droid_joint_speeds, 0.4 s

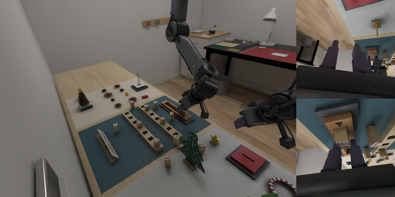R joints 15 -3 -86 61 39 -104 130, 241 -31 48, 0 -59 -81, 100 0 0, 23. L joints -2 53 -38 98 -68 -9 -17, 196 236 109, -28 -50 -82, 87 -50 1, 33. Torso joints 787. Base. Camera 697 416 505, -44 -73 -52, -83 55 -7

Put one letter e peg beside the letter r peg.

[0.03, 0.04, -0.04, 0.10, 0.02, -0.08, 0.00, 0.65, 0.00, 0.00, 0.00, 0.00, 0.00, 0.00, 0.00, 0.65, 0.000, 0.000, 0.000, 0.000]
